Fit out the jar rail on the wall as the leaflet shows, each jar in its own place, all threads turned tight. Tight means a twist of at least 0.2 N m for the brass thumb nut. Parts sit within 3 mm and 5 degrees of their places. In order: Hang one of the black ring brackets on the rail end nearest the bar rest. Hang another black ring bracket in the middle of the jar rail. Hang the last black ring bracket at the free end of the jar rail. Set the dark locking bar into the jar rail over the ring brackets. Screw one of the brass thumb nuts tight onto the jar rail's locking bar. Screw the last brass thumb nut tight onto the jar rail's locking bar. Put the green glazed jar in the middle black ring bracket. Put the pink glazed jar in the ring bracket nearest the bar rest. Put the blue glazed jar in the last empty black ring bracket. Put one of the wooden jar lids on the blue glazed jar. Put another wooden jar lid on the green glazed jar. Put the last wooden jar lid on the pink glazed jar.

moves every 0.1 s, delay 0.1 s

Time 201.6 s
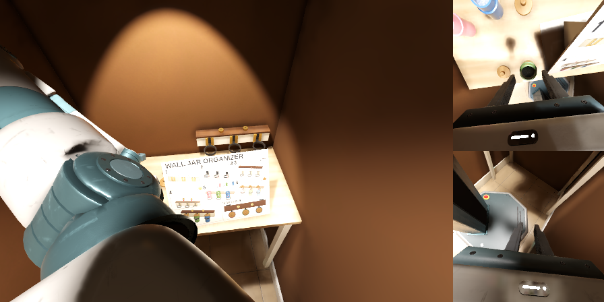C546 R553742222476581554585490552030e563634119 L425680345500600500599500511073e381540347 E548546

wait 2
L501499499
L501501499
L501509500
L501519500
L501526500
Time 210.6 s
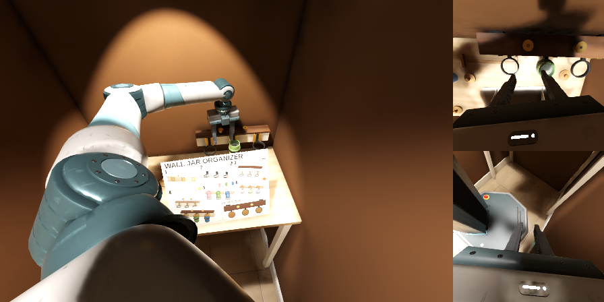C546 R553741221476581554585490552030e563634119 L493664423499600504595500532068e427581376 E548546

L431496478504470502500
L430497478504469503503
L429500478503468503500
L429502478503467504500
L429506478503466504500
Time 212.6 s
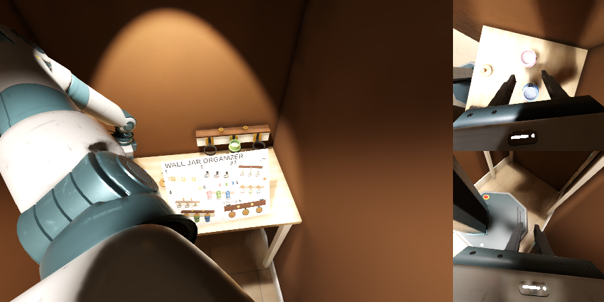C546 R553741222476581554585490552030e563634119 L384678386472595483449500586071e389542356 E548546

L474504487
hold
L495500497
hold
hold
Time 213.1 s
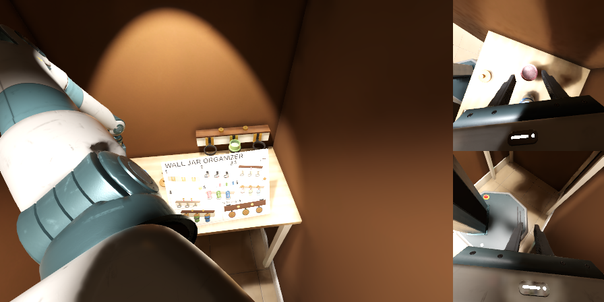C546 R553741222476581554585490552030e563634119 L375680382472594480441500581071e389542355 E548546

hold
L497509497
L493518495
L491525493
L491526493
L493522494
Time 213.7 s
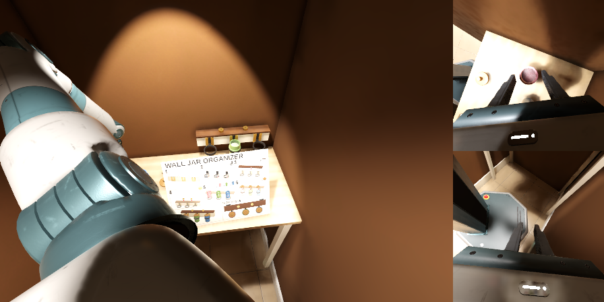C546 R553741222476581554585490552030e563634119 L373686381472594480441500581071e390545357 E548546

L495517495
L497510496
hold
hold
hold
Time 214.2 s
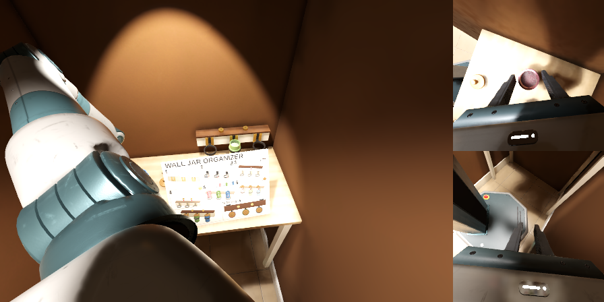C546 R553741222476581554585490552030e563634119 L371691380472594480441500581071e391551358 E548546

hold
L500499499500500500460
L500499499500500500460
L500499499500500500460
L500499499500500500490
L500499499500500500490
L500499499500500500490
hold
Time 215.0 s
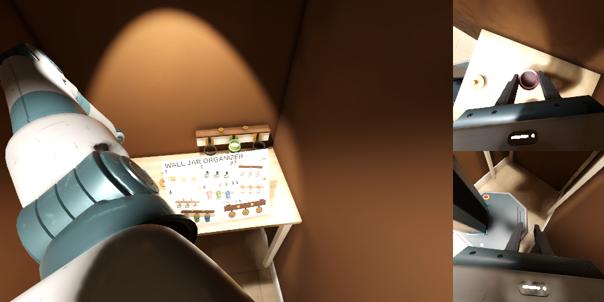C546 R553741222476581554585490552030e563634119 L371691380472594480441500581052e391551358 E548546

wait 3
L505484499500505500500
L510468499500511500500
L519450501501519500500
L528440502500525500500e491449482
L537438505500530500500e492449480
L544440510500533500500
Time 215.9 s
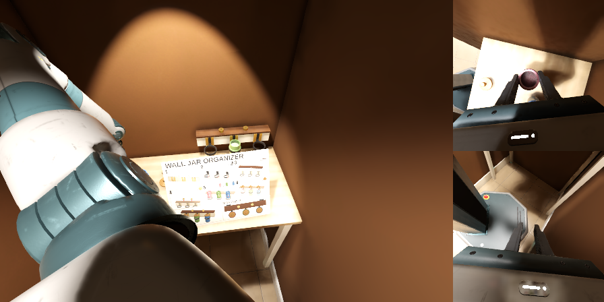C546 R553741221476581554585490552030e564634119 L376679380469594485456500590052e389539354 E548546

L550448515500536500500
L555455521500538500500
L560464525500539500500
L564471529500540500500
L567478531500540500500
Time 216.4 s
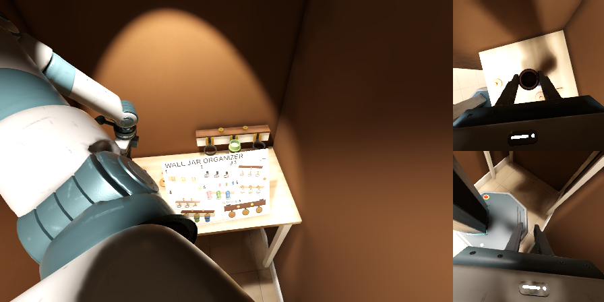C546 R553741222476581554585490552030e563634119 L396659387466594502504500600052e388526350 E548546

L569483533500540500500
L570489534500540500500
L570492534500539499500
L571496534500538499500
L571498534501536499500
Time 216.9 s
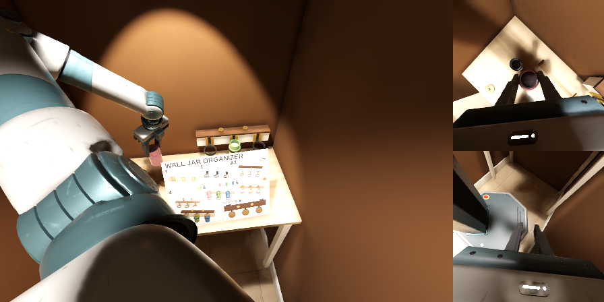C546 R553741222476581554585490552030e563634119 L423653400471594519556501583052e390532354 E548546

L571500534501534500500
L570501534501532500500
L570502533501527500500
L569503532501522499500
L567505530501514499500
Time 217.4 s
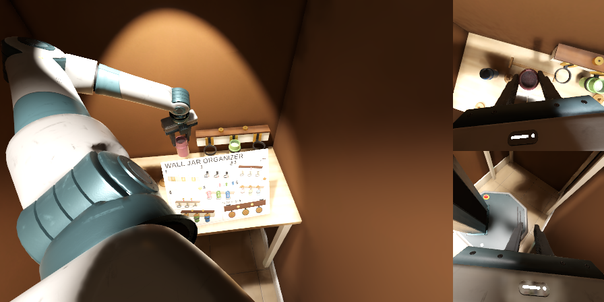C546 R553741222476581554585490552030e563634119 L451654414483594529588501548052e395551362 E548546

L564506529e538565520
L554508524
L543507519501501500500
L527505510
L514502504
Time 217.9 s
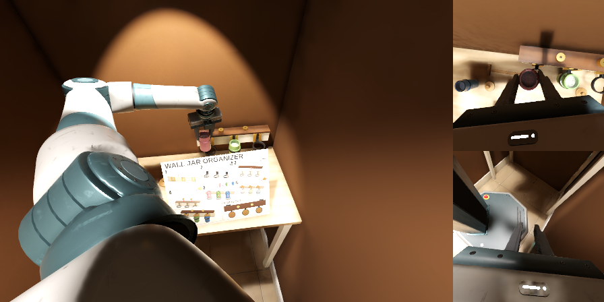C546 R553742221476581554585490552030e563634119 L475658425487594531593500537052e409575369 E548546

hold
hold
hold
hold
L501502499
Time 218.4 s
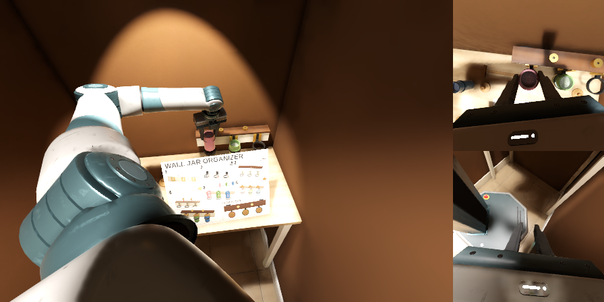C546 R553742222476581554585490552030e563634119 L479659427487594532593500537052e412578370 E548546

L501507499
L500511499
L500514499
L500518499
L500523498
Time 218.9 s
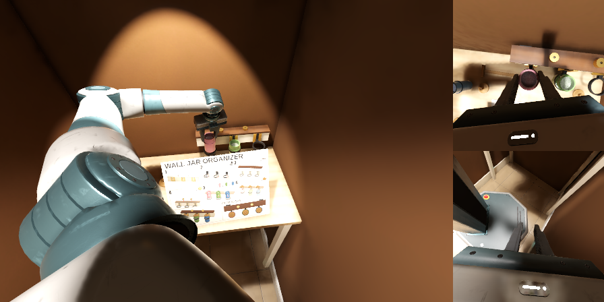C546 R553742222476581554585490552030e563634119 L479662427487594532593500537052e412580370 E548546

L499526498
L500527498
L500523498
L500518499
L500512498
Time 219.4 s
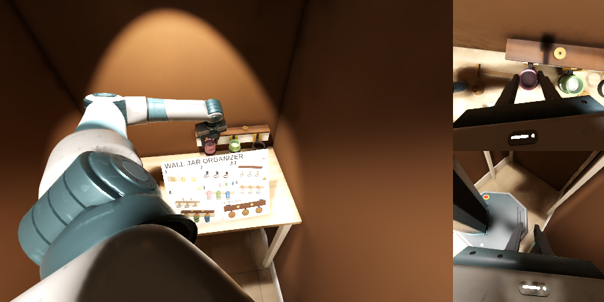C546 R553742222476581554585490552030e563634119 L479673427487594532593500537052e414585369 E548546

L500508498
hold
hold
hold
L500500499500500500516
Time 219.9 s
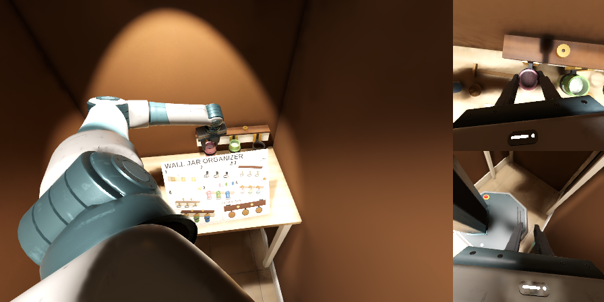C546 R553742222476581554585490552030e563634119 L479677427487594532593500537052e415587369 E548546

hold
hold
L499499499
hold
hold
hold
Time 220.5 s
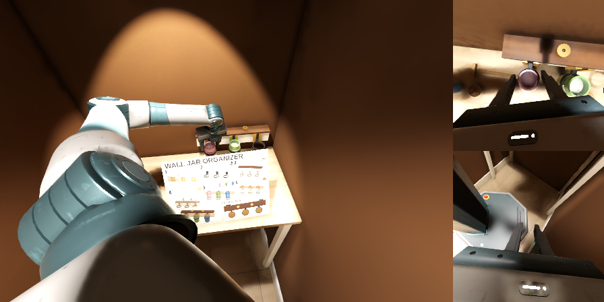C546 R553742222476581554585490552030e563634119 L479677427487594532593500537068e415587369 E548546

L501492496
L502484494
L504472490
L502465486
L486466480500499500500
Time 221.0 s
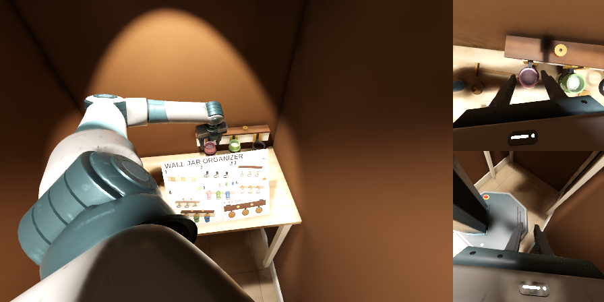C546 R553742222476581554585490552030e563634119 L479672425487594532593500537068e414585369 E548546

L466472476500497500500
L448481471499496500500
L439488469499495500503
L434497468499494500500
L433505468499493500500
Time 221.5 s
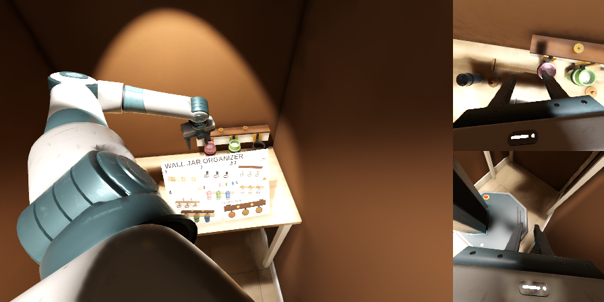C546 R553742222476581554585490552030e563634119 L464663416486594532591500541071e402569366 E548546

L433511469499492500500
L433516470499492500500
L432518471499492500500
L431519472499493500500e492466489
L431519472500493500500
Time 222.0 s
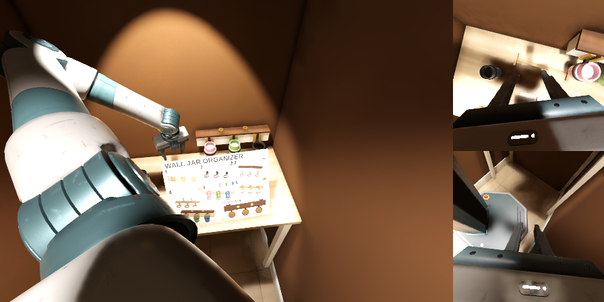C546 R553742222476581554585490552030e563634119 L437669405483594530586500550071e394546361 E548546

L432520472500493500500
L434520472500494500500
L437519474499494500500
L446516478
L456512482499496501500
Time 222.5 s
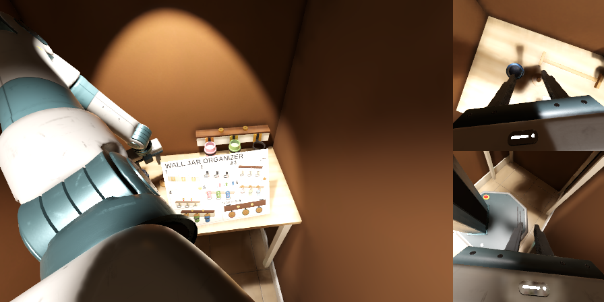C546 R553741222476581554585490552030e563634119 L410677395481594528582499558071e392537358 E548546

L472507488500498501500
hold
L495501496
hold
hold
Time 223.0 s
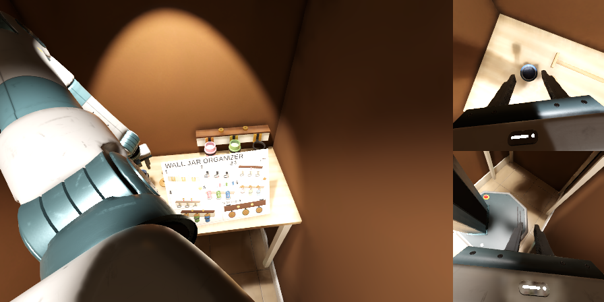C546 R553741222476581554585490552030e563634119 L401680391480594528580500559071e391537357 E548546

hold
L498508502
L496518506
L494525508
L494526508
L495522506
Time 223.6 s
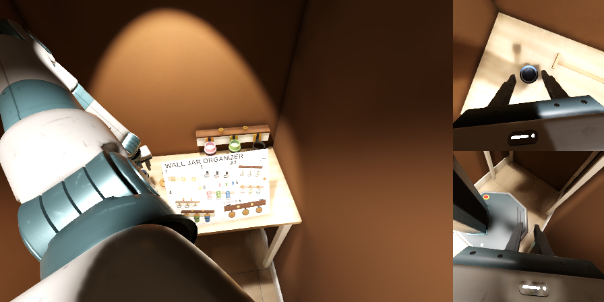C546 R553742222476581554585490552030e563634120 L400685393480594527580500559071e392541358 E548546

L496517504
L498510502
L499505500
hold
hold
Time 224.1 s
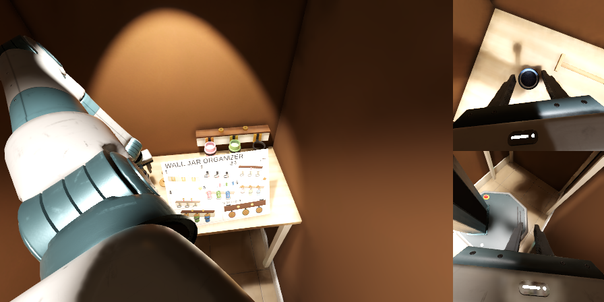C546 R553741222476581554585490552030e563634119 L398692395479594527580500559071e392548359 E548546

hold
L500499499500500500460
L500499499500500500460
L501499499500500500460
L501499499500500500490
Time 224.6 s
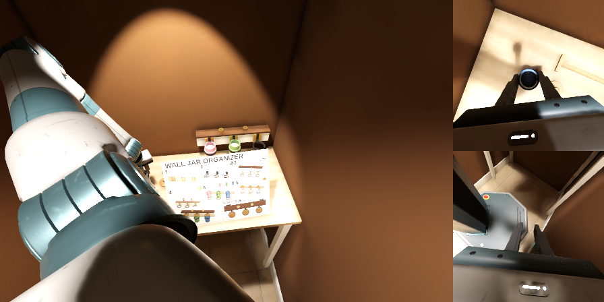C546 R553741222476581554585490552030e563634119 L398692395479594527580500559052e392548359 E548546

L501499499500500500490
L500499499500500500490
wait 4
L512489500500502500500
L524480502500506500500
L540470504501510500500
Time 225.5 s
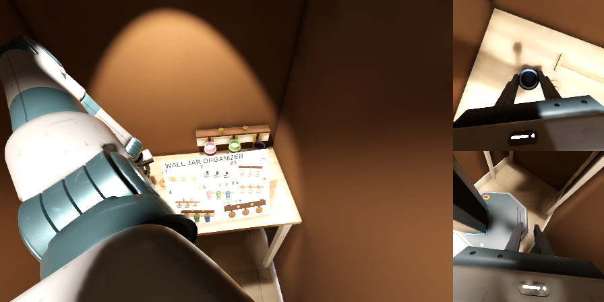C546 R553741222476581554585490552030e563634119 L400691395480594527581500559052e392548359 E548546

L552464505501513500500
L560463505500516499500
L563463507500517499500
L564465508500518500500
L564466508500519500500
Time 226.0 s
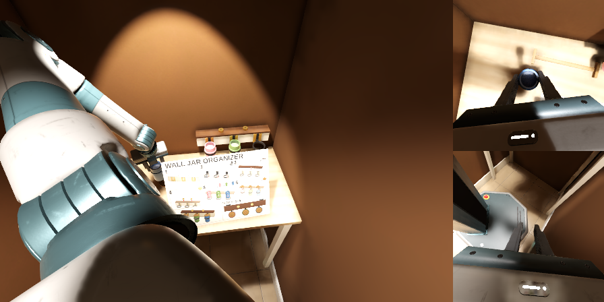C546 R553742222476581554585490552030e563634119 L421678398485594531591500542052e392541358 E548546

L565466508500519500500
L565466509500518499500
L566467509501517499500
L566468510501514499500
L565469511501510500500
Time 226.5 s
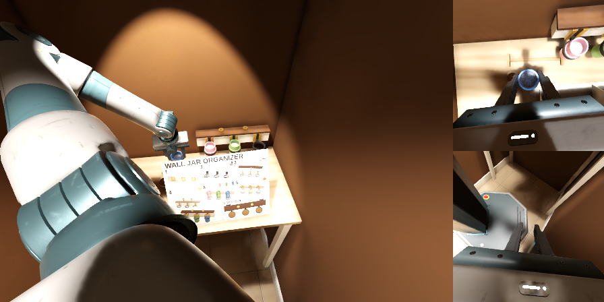C546 R553741222476581554585490552030e563634119 L447665401494594533598500518052e393542359 E548546

L565470512
L565471513
L565472514
L565474516
L565476518
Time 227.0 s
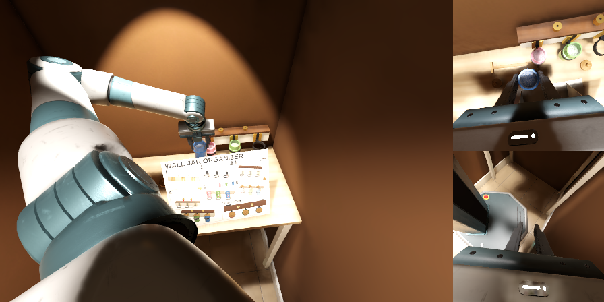C546 R553741222476581554585490552030e563634119 L473654407495594534599501512052e398559364 E548546

L566479520
L566482521
L566486523e563549519
L566490524e567539518
L566495526
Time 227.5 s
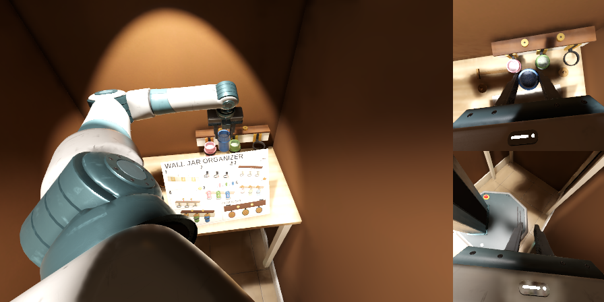C546 R553742222476581554585490552030e563634119 L499648416495594534599501512052e417583371 E548546

L565501526
L564507527
L563513526
L560518525
L555521523
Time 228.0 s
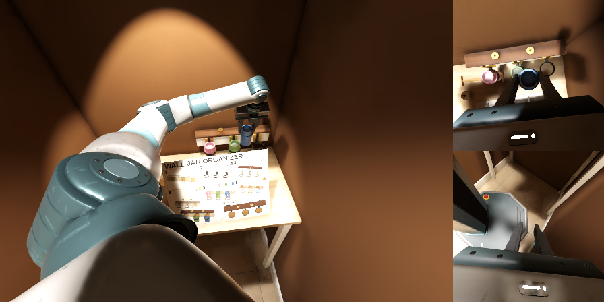C546 R552742221476581554585490552030e563634119 L525650427495594533599501512052e446595376 E548546

L545522519
L534521514
L520515509
L509508504
hold
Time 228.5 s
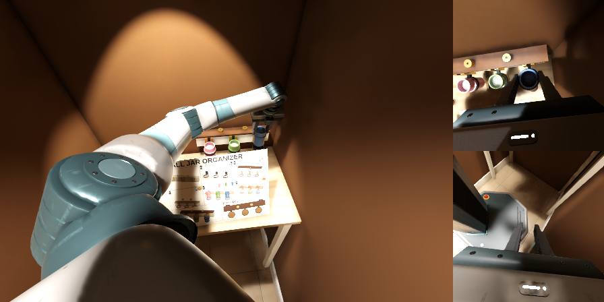C546 R552742221476581554585490552030e562634119 L540659433495594534599501512052e465600376 E548546

hold
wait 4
L499498499
hold
hold
L498502499
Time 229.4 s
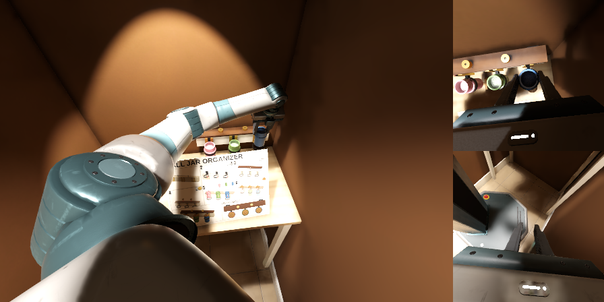C546 R552742221476581554585490552030e562634119 L541659434496594534599500512052e466601375 E548546

L498505498
L498509498
L498512498
L499518499
L499523499e502507497
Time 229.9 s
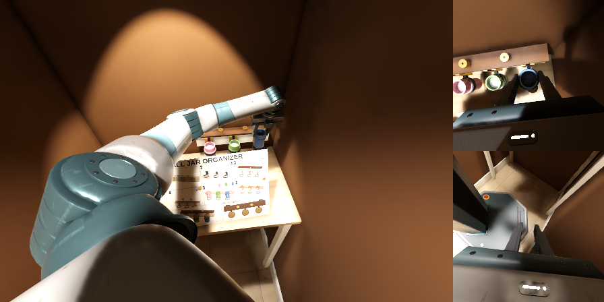C546 R552742221476581554585490552030e562634119 L540663433496594534599500512052e466602375 E548546

L500527499
L500528498
L500523498
L499518498
L499512498
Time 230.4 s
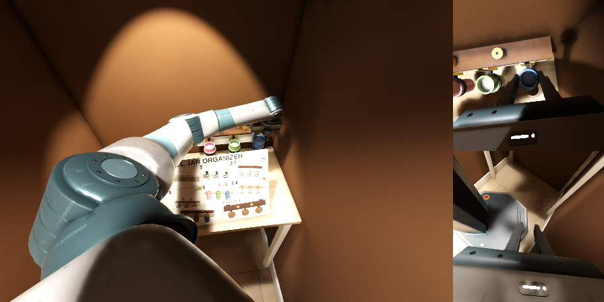C546 R552741221476581554585490552030e562634119 L541673433496594534599500512052e467605373 E548546

L499508499
L499504499
hold
hold
hold
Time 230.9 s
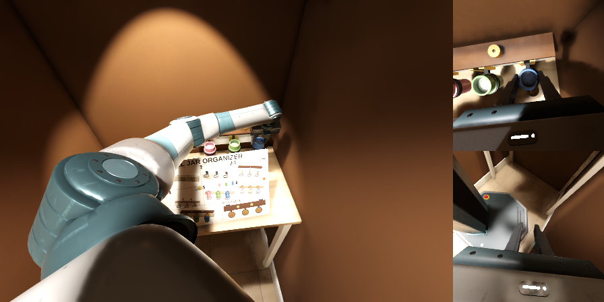C546 R552741221476581554585490552030e562634119 L540677433496594534599500512052e467607372 E548546

hold
L501498499
hold
hold
L501498499500500500515
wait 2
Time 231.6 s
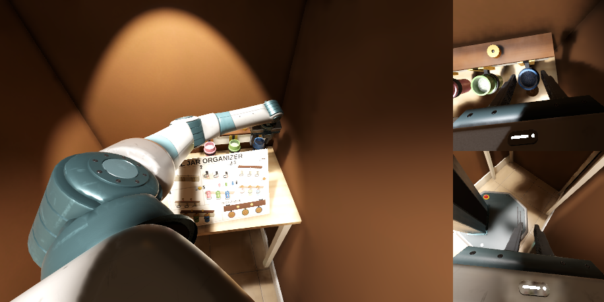C546 R552741221476581554585490552030e562634119 L541676434496594534599500512067e468607372 E548546

hold
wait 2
L499492496
L500484493
L500473490
L501467485499499499500
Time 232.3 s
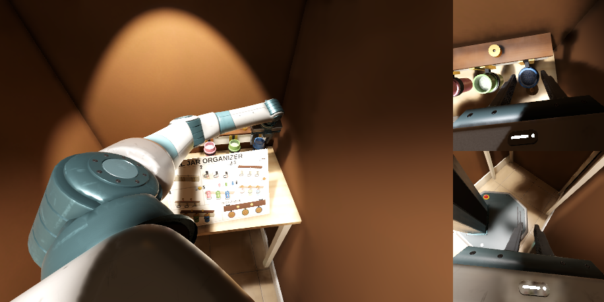C546 R552741221476581554585490552030e562634119 L541674432496594534599500512067e467606372 E548546

L503476475495495499500
L506491466491491498487
L509508463487487498500e514506496
L511519466486485497474
L509527473485484496500
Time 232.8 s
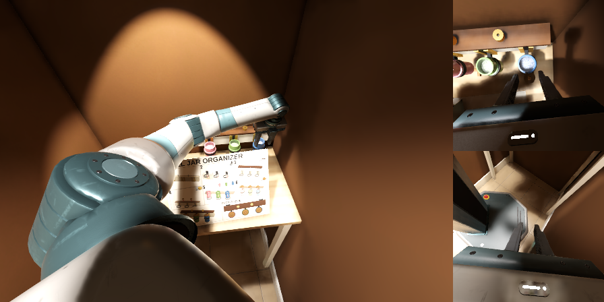C546 R552741222476581554585490552030e562634119 L543669422495597525598499522042e467606373 E548546

L507534479485484496494
L500540489488486496500
L495543496490489496500
L491541502
L492534504
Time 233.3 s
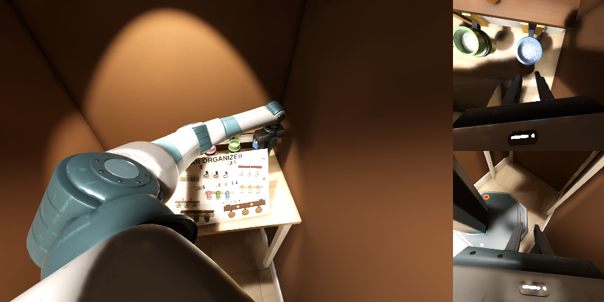C546 R552741222476581554585490552030e562634119 L544684416497600506592500540035e473611369 E548546

L494522503
hold
hold
hold
hold
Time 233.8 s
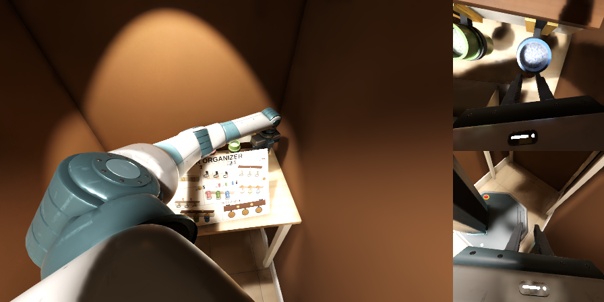C546 R552741222476581554585490552030e562634119 L543691417498600505591500541035e474614367 E548546

L499509500
L499519501
L499526500
L500527500
L499523500
L499518500
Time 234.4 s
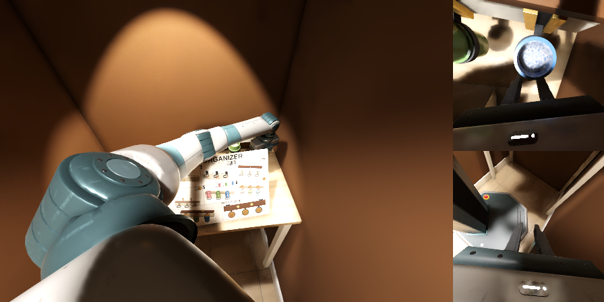C546 R552741221476581554585490552030e562634119 L543698418498600505591500541035e476616366 E548546

hold
L499505500
L499501500
hold
hold
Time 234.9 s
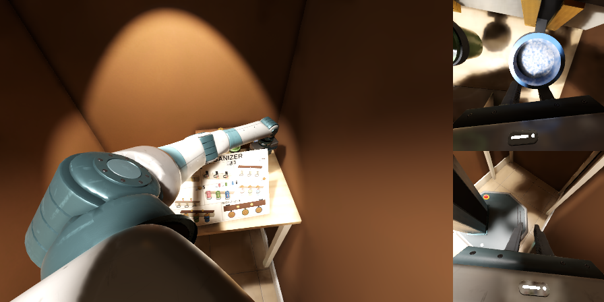C546 R552741222476581554585490552030e562634119 L542703418498600505591500541035e478617364 E548546

L499499499500500500465
hold
hold
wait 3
L502485498
L504472496500501500500
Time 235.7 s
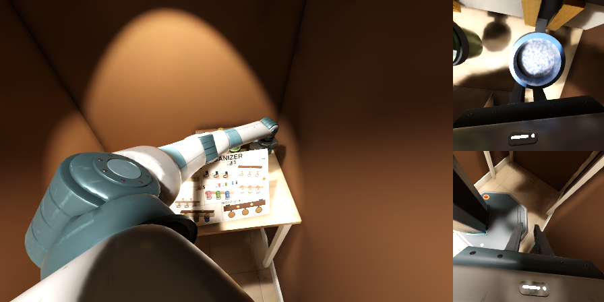C546 R552741222476581554585490552030e562634119 L542703418498600505591500541016e478617364 E548546

L508459494500502500500e494487510
L510455492500503500500
L513453491500503500500
L514452491499503500500
L514451492499503500500
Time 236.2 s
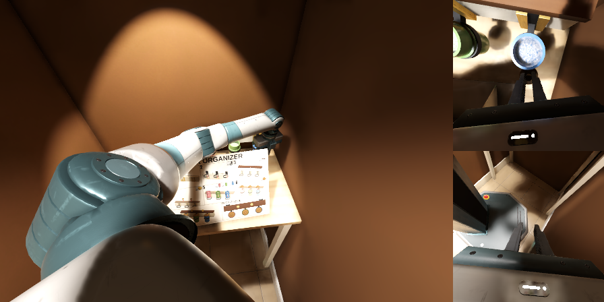C546 R552741222476581554585490552030e562634119 L546690416498600506592500539016e475613368 E548546

L512450495500504500500
L507451501500504500500
L501452507500504500500
L493455516499504500500
L487461523500504500500
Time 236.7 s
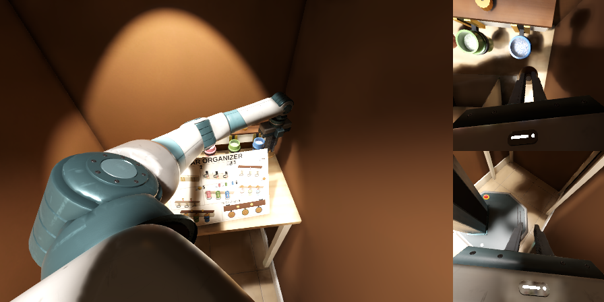C546 R552741222476581554585490552030e562634119 L550670415498600505594500534016e476607371 E548546

L481471531500503500500
L479482535500503500500
L479495534
L483504530500502500500e503488505
L489506520
